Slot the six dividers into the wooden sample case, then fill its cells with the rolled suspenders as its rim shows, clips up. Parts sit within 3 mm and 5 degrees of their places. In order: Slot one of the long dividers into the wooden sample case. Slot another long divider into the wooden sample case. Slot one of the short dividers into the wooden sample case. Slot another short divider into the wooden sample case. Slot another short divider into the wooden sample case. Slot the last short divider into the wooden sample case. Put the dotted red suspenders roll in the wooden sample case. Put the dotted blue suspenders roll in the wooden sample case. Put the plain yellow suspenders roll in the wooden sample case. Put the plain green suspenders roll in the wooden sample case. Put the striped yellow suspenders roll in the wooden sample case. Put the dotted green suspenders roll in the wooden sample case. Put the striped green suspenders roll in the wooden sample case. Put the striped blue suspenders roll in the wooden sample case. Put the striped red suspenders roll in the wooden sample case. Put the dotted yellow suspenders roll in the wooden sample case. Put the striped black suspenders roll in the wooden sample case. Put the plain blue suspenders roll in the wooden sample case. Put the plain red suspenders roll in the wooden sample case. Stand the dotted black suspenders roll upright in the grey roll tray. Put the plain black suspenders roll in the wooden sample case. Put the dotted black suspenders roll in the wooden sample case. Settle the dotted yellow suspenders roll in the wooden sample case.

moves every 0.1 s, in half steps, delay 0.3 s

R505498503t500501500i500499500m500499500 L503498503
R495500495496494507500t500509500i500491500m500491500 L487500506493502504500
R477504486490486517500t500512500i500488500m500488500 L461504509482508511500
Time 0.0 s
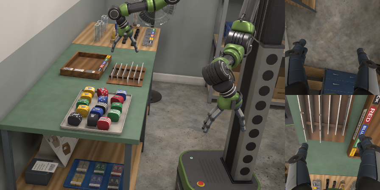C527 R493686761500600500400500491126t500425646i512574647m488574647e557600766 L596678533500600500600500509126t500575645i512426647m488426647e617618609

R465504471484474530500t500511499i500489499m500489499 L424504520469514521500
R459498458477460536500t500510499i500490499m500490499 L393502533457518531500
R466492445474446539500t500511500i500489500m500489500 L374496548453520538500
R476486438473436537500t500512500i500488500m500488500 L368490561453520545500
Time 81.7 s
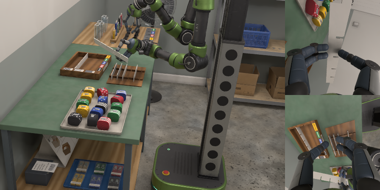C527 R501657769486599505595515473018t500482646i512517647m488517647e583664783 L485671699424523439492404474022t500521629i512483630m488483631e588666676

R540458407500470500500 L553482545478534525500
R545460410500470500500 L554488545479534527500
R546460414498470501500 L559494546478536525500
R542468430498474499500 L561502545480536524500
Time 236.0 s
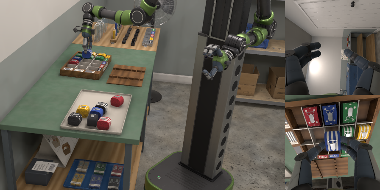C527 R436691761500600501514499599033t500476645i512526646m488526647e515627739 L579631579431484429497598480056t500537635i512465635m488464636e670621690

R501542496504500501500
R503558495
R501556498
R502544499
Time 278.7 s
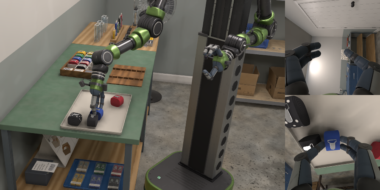C527 R468705604500600502521498598034t500474645i512525647m488525647e526627685 L579631578431484429497598480056t500537635i512465635m488464636e671620690

R497420540
R492440581
R486466627
R484482656500498500500
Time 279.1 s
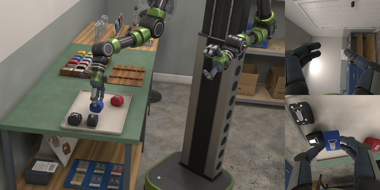C527 R468694605500600501521499598033t500475645i512525646m488525647e527628687 L579631578431484429497598480056t500537635i512465635m488464636e671620690

R483492673
R482496678500496500500
R482498678
R482500676502496499500
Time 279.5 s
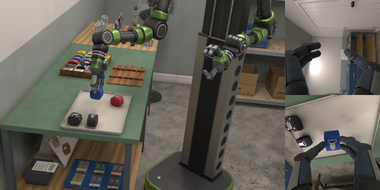C527 R466688626500600501521499598033t500475645i512525646m488525647e533633699 L579631578431484429497598480056t500537635i512465635m488464636e671620690

R482500676
R482500678502496499500
R482500678
R482500678
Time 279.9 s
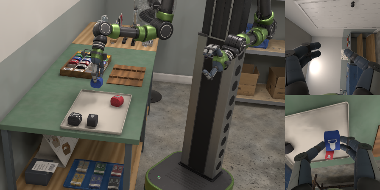C527 R463687656500600501519499598033t500475645i512525646m488525647e542637712 L579631578431484429497598480056t500537635i512465635m488464636e671621689

R480500678502498499500
R482500678502496499500
R480500678
R480500678502496499500
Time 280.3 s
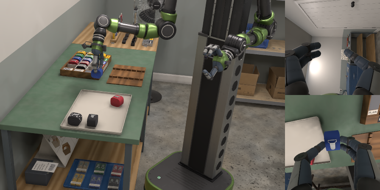C527 R460687686500600500518500598033t500475645i512525646m488525647e548637717 L579631578431484429497598480056t500537635i512465635m488464636e671621689

R480500678
R480500678
R480502678502498499500
R481504674
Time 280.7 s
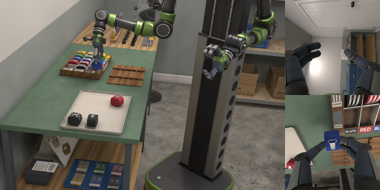C527 R457688716500600500516500599033t500475645i512525646m488525647e546637720 L579631579431484429497598480056t500537635i512465635m488464636e671621689

R484508656
R487510629502498499500
R492512581
R496510538
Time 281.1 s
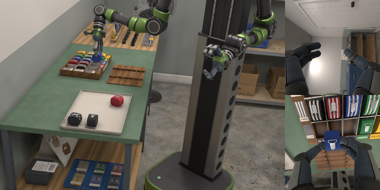C527 R454688745500600500515500599033t500475645i512525646m488525647e536636726 L579631579431484429497598480056t500537635i512465635m488464636e671621689

hold
hold
R500500500
hold
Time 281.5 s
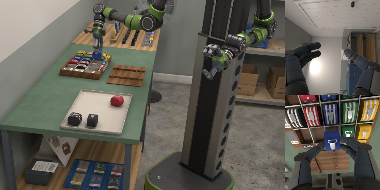C527 R452690759500600500514500599033t500475645i512525646m488525647e530633733 L579631579431484429497598480056t500537635i512465635m488464636e671621689

hold
R502498499
R502508499502500501500
R501530498504502501500
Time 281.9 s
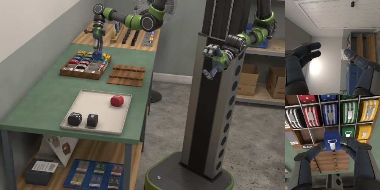C527 R452691759500600501514499599033t500475645i512525646m488525647e529633733 L579631579431484429497598480056t500537635i512465635m488464636e671621689

R501548498506502498500
R501558498
R502552499502500499500
R502540499
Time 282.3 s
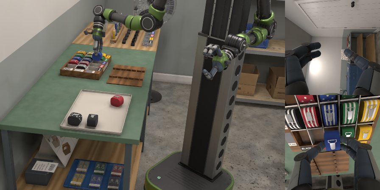C527 R452694759500600502514498599033t500475645i512525646m488525647e530633733 L579631579431484429497598480056t500537635i512465635m488464636e671621689

R502522499
R502510499t500509498
hold
hold
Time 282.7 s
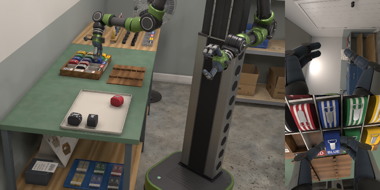C527 R452702759501600503515497599033t500475645i512525646m488525647e529633733 L579631579431484429497598480056t500537635i512465635m488464636e671621689

hold
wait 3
Rt500504499i500496499m500496499
Rt500501500i500499500m500499500
Rt500499500i500502500m500502500
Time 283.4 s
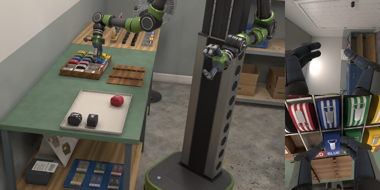C527 R452703759501600503515496599033t500475645i512525646m488525647e529633733 L579631579431484429497598480056t500537635i512465635m488464636e671621689

Rt500498500
Ri500502500m500502500
hold
R502496499
R502490499i500502500
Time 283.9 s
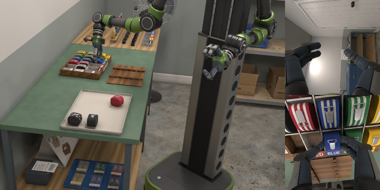C527 R452703759501600504515496599037t500472645i512526647m488526647e529633733 L579631579431484429497598480056t500537635i512465635m488464636e671621689

R502480499
R502468499i500501500
R508460483
R516460456500502500500
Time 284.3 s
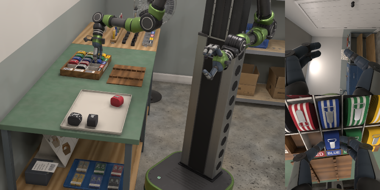C527 R452703759501600504515496599038t500472645i512527646m488527647e529633733 L579631579431484429497598480056t500537635i512465635m488464636e671621689

R530468416500504500500t500499500
R543480375500508500500
R552490346498510501500
R556496332498512501500
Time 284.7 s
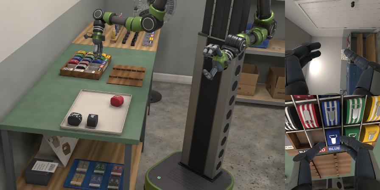C527 R453697756500600504515496599039t500472645i512528647m488528647e531634731 L579631579431484429497598480056t500537635i512465635m488464636e671621689

R559500327498514501500
R559502327498516501500
R559502329496516501500
R557502330496518501500
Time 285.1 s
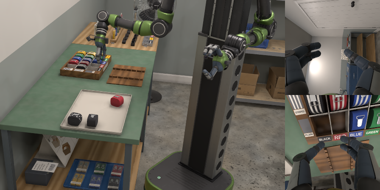C527 R460695733501600504520496598040t500471645i512528647m488528647e545637722 L579631579432484429497598480056t500537635i512465635m488464636e671621689

R559502329496518501500
R559502327496518501500
R559502327496516501500
R556504326496516501500
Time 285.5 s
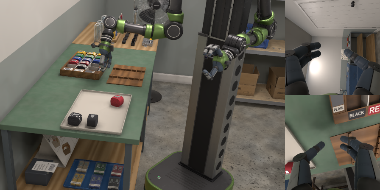C527 R469695704501600503529497596040t500471645i512528647m488528647e560637719 L579631578431484429497598480056t500537635i512465635m488464636e671621689

R556506326496514501500
R554506326496512501500
R552510340496510501500
R545512358496508501500
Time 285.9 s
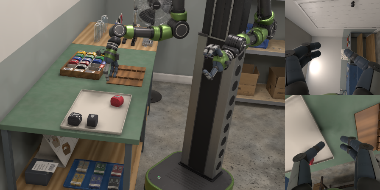C527 R479695675501600503539497592040t500471645i512528647m488528647e564637723 L579631578431484429497598480056t500537635i512465635m488464636e671621689

R535516396498506501500
R518514441
R508510477
hold
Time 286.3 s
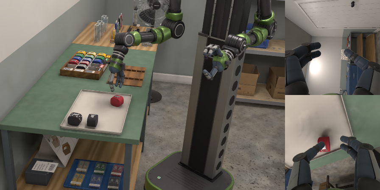C527 R488697647500600502544498590040t500471645i512528647m488528647e557637722 L579631578431484429497598480056t500537635i512465635m488464636e671621689

hold
hold
hold
R500500500
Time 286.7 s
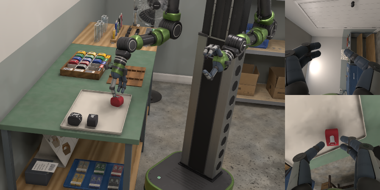C527 R490699640500600502546498589040t500471645i512528647m488528647e554638720 L579631578431484429497598480056t500537635i512465635m488464636e671621689

R500502500t500497500i500503500m500503500
R500512500
R500522500m500503500
R500530500
R502530501
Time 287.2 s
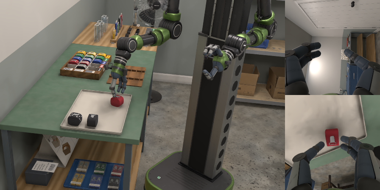C527 R490699640500600501546499589042t500470645i512529647m488529647e554638720 L579631578431484429497598480056t500537635i512465635m488464636e671621689

R502520501
hold
hold
hold
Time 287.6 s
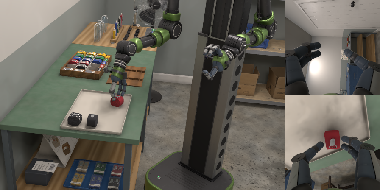C527 R490704640500600501546499589045t500468645i512531647m488531647e554638719 L579631578431484429497598480056t500537635i512465635m488464636e671621689

hold
hold
R498500501
hold
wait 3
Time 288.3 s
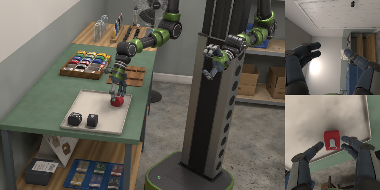C527 R490705640500600501546499589046t500468645i512531647m488531647e554638719 L579631578431484429497598480056t500537635i512465635m488464636e671621689

R501500502t500505500i500495500m500495500
R501502502
Rt500505500i500495500m500495500
Rt500505500i500495500m500495500
Rt500502500i500495500m500495500
R502496499i500499500m500498500
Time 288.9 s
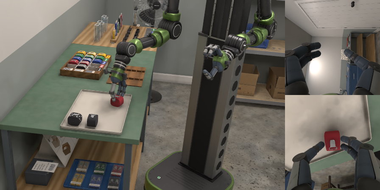C527 R490705640500600501546499589039t500471645i512528647m488528647e554638719 L579631578431484429497598480056t500537635i512465635m488464636e671621689

R502474499t500505499i500496499m500496499
R499446504t500510497i500494498m500493498
R489418528500498500500i500493498
R478406560500496500500t500511497i500492498m500492498
R462422607500492500500
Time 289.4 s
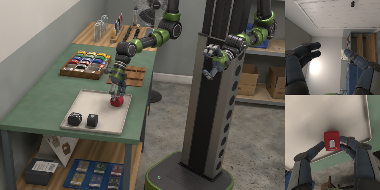C527 R490704640500600501546499589035t500473646i512525647m488525647e554638719 L579631578431484429497598480056t500537635i512465635m488464636e671621689

R448450644500488500500m500491498
R439476665500486500500
R435490673500484500500
R434498675502482499500
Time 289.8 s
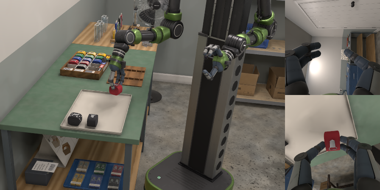C527 R486691648500600501544499590033t500475645i512525647m488525647e557637722 L579631578431484429497598480056t500537635i512465635m488464636e671621689

R434500675502480499500
R432500676502480501500
R432500676502480501500
R432500678502482501500
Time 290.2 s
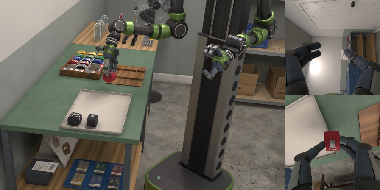C527 R476688676501600500536499593033t500475645i512525647m488525647e563637722 L579631579431484429497598480056t500537635i512465635m488464636e671621689

R435502679502482499500
R435502679502484499500
R436504674502486499500
R441508656502488499500
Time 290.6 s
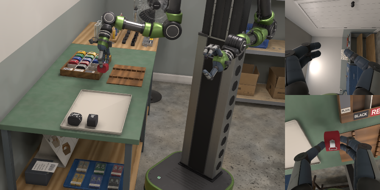C527 R465688706500600501525499597033t500475645i512525647m488525647e555638719 L579631578431484429497598480056t500537635i512465635m488464636e671621689

R451512628
R469512582502494499500
R486510539
hold
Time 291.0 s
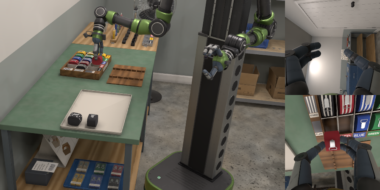C527 R454689735500600500516500599033t500475645i512525647m488525647e538636724 L579631579431484429497598480056t500537635i512465635m488464636e671621689

R502502501
hold
hold
hold
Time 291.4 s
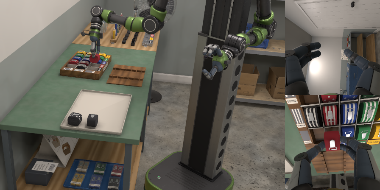C527 R450691745500600501514499599033t500475645i512525647m488525647e532634728 L578631579431484429497598480056t500537635i512465635m488464636e671621689

R502520499502500499500
R502540499504500499500
R502556499
R502556499
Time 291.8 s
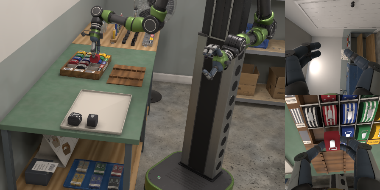C527 R450691745500600501514499599033t500475645i512525647m488525647e532634728 L579631579431484429497598480056t500537635i512465635m488464636e671621689

R501546498
R502530499
R502516499
hold
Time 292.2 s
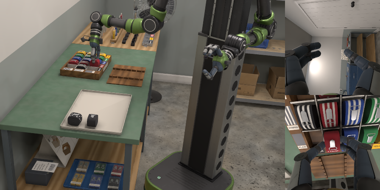C527 R450700745501600503514497599033t500475645i512525647m488525647e531634728 L579631579431484429497598480056t500537635i512465635m488464636e671621689

hold
hold
hold
hold
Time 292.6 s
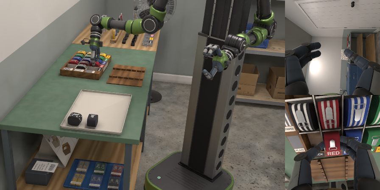C527 R450703745501600503514497599033t500475645i512525647m488525647e531634728 L579631579431484429497598480056t500537635i512465635m488464636e671621689

hold
Rt500505499i500496499m500495499
Rt500501500i500499500m500499500
Rt500499500i500502500m500502500
Rt500498500i500503500m500503500
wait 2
R502496499
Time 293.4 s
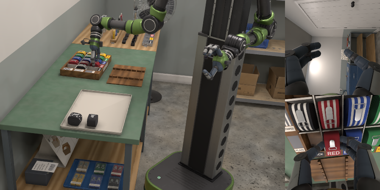C527 R450703745501600503514497599035t500473645i512526647m488526647e531634728 L579631579431484429497598480056t500537635i512465635m488464636e671621689

R502492499i500502500
R502480499
R502468501i500501500
R502460485m500501500
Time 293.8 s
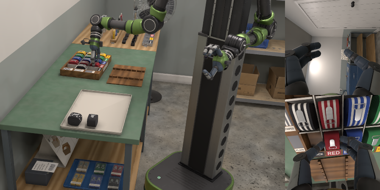C527 R450703745501600503514497599038t500472645i512527647m488527647e531634728 L579631579431484429497598480056t500537635i512465635m488464636e671621689

R502458456i500499500
R500464413
R500474371t500499500
R500486342500502500500
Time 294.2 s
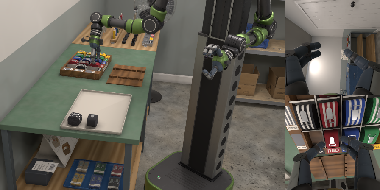C527 R450699745501600503514497599039t500472645i512528647m488528647e532634728 L579631579431484429497598480056t500537635i512465635m488464636e671621689

R502492325
R501494321498502501500m500500499
R501496321
R501496321496502501500
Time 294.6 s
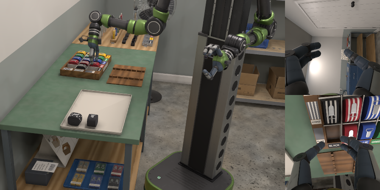C527 R449694726501600503514497599040t500471645i512528647m488528647e536636723 L579631579431484429497598480056t500537635i512465635m488464636e671621689

R501496321
R501496321
R498496320497502503500
R500496319
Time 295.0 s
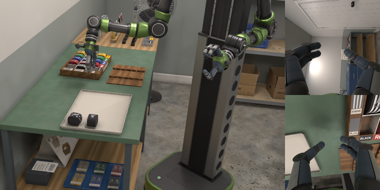C527 R449694696501600503515497599040t500471645i512528647m488528646e537636718 L579631578431484429497598480056t500537635i512465635m488464636e671621689

R498496320498502501500
R500496319498502501500
R499496321
R501496321496502501500
